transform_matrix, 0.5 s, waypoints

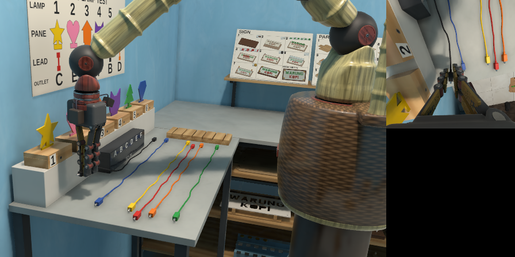R 690 349 92, 1 0 -100, -98 22 -1, 12. Base. Camera 206 1171 471, 23 -94 -27, -97 -25 6
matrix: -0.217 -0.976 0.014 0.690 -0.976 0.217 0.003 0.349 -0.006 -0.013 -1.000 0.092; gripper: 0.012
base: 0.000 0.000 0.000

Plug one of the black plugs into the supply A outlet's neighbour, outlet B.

matrix: -0.555 -0.832 0.005 0.676 -0.832 0.555 -0.002 0.284 -0.001 -0.006 -1.000 0.122; gripper: 0.000
